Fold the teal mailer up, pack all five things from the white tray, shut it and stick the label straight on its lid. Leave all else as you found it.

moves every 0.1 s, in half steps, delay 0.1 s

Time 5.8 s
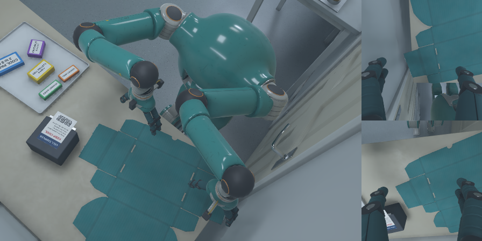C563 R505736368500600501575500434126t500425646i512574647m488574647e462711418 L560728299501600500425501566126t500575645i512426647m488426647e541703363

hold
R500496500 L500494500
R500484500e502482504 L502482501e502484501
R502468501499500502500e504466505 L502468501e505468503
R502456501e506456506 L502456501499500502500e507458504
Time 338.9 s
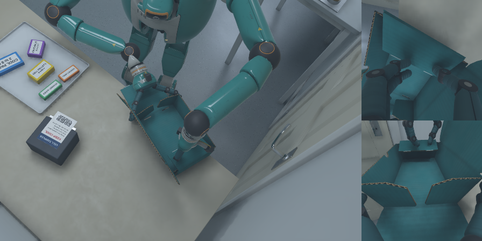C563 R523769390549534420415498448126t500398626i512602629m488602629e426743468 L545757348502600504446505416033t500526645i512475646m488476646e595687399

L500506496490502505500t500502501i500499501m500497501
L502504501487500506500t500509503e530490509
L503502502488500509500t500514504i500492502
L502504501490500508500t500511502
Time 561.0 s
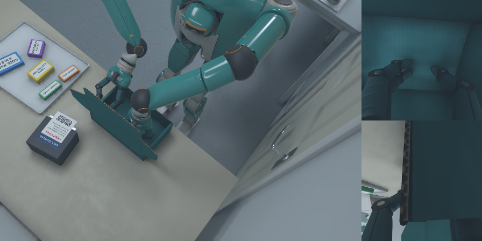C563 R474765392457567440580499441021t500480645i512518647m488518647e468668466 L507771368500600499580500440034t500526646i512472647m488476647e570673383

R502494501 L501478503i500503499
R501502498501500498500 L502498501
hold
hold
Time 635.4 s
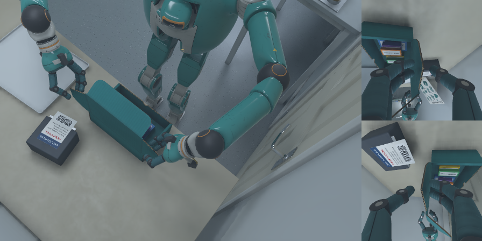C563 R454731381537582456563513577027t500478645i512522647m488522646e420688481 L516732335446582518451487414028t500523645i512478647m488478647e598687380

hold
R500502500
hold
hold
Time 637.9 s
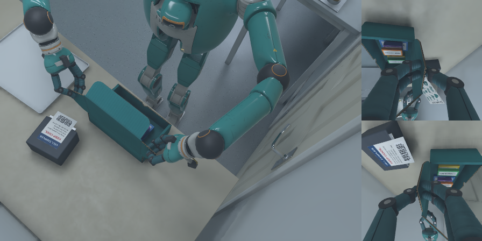C563 R455732381537581456563513577000t500492644i512506646m488507646e420688481 L516732335446582518451487414000t500508645i512493646m488493646e598687380

Lt500479488
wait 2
R502500504502510501500e499488506 L501498503502492497500
R510498511506532501500 L505498510504470490500
R517496515512552500500 L509496520507454485500
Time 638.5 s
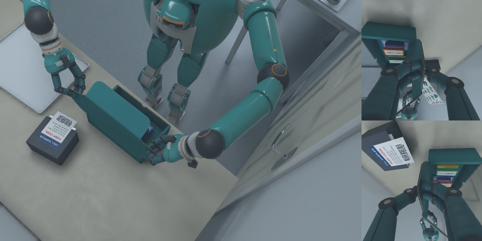C563 R455732381534582454568512573000t500491644i512506646m488507646e420686482 L516732336447583516456489411000t500508645i512493646m488493646e601685380

R522496518515558498500 L509496524509448485500
R524496515516556493500e510460492 L506496525511448486500
R526498511515556491500 L503498525512448488500
R527498509512556491500 L500498526511446493500
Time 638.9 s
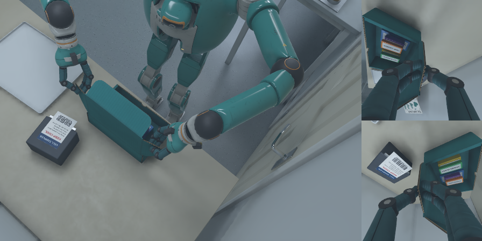C563 R459731385516587454592504539000t500491644i512505646m488507646e422678481 L518731340452588502492498400000t500508645i512494646m488493646e608679382

R531496510508556491500 L500498531509446496500
R534498509505558489500 L499500532510446499500e517472510
R537500509500558488500 L498502534511446505500e519472511
R538504507493556489500 L498504534510446511500
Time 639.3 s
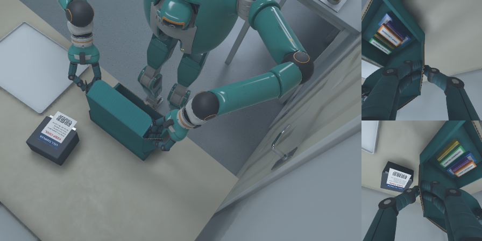C563 R464731387502589454600496496000t500492644i512505646m488507646e425673478 L519731346456589489533505406000t500508645i512494646m488494646e613673384

R540508508486556489500 L499508537507448516500
R540512508480556490500 L499512537502448520500
R540516508477554495500 L500516538498448522500
R537518509474550500500e529504457 L501522536493454524500e524520503
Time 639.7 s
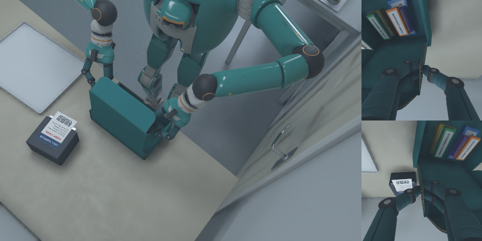C563 R472732389486583446589486457000t500492644i512506646m488507645e428673472 L519732353452583472566514426000t500507644i512494646m488493646e619671387

R532526517468530511500 L511528532482474526500e538538502
R528534527466506521500 L522536530472494527500e554556507
R523540531466496529500 L524544529466504526500e558576509
R521542527468492530500 L523546523464506525500e554588512
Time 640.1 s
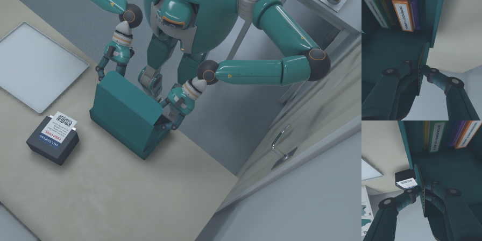C563 R478737394468565431583483446000t500493644i512506647m488507645e433678465 L522737360442565452573517434000t500507644i512493647m488493646e630682388

R514532516479494520500 L513534513476504516500t500481489i500517490e533564508
L503518502490502505500
Ri500482490m500485493
R501504498
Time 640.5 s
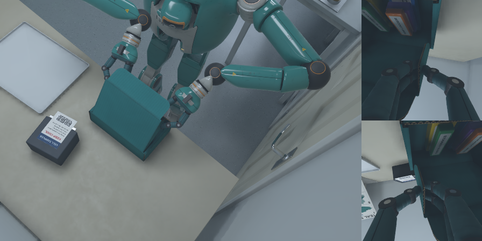C563 R480741397464551422586486451000t500493644i512506647m488507645e435682462 L524741363434551444570513430000t500507644i512493646m488493646e634690390

hold
hold
R500504496 L497506493 B498500500
R499504490 L495506490 B496499500
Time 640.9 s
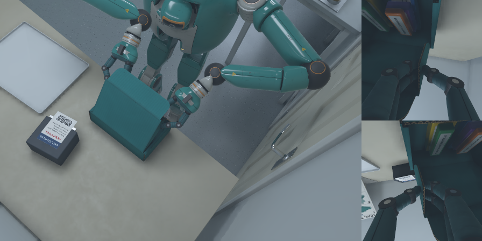C563 R480741397464551422586486451000t500493644i512506647m488507646e435682462 L524741363434551444570514430000t500507644i512493646m488493646e634690390

R497502486 L495506485 B494498501
R496502484 L494506482t500481490i500518490m500517491 B492497501
R495502481 L492506479 B491496501
R496502476 L491506476 B489496501
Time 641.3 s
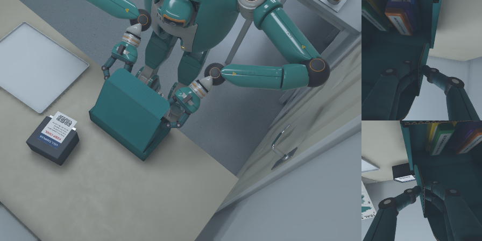C563 R480741397464551422586486451000t500493644i512506647m488507646e436682465 L524741363434551444570514430000t500507644i512493646m488493646e634690393

R492502474 L491506473 B488496502
R493502473 L492506471501502498500 B487496502
R493502470500502500500 L491506469 B486495501
R493502470t500518490i500481489 L491506469 B486495501
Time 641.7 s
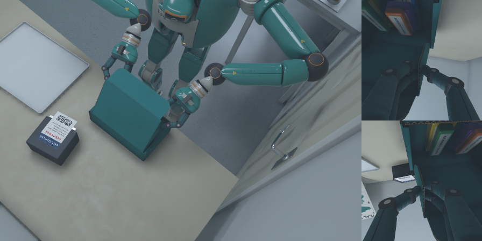C563 R480741397464551422586486451000t500493644i512506647m488506646e438683470 L524741363434551445570514430000t500507644i512493646m488493646e634690399

R492502471 L489506468 B485495502
R492502471 L488506469 B485495502
R493502473 L490506470 B486495502
R493502473 L492504471500502500500 B487495501
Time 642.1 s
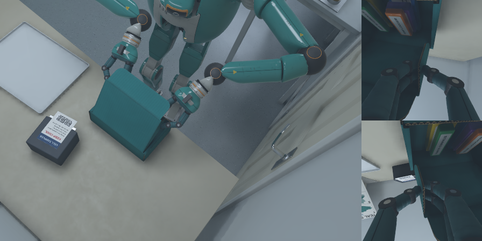C563 R480741397464551422586486451000t500492644i512506647m488506646e440683475 L524741363435551444570513430000t500507644i512493646m488493646e634690405

R495502474e509494494 L491504473 B488495501
R495502478e509494494 L491506476 B489496501
R494502480 L492504479 B490497501
R496502484 L494504482t500482491i500519490 B492497501
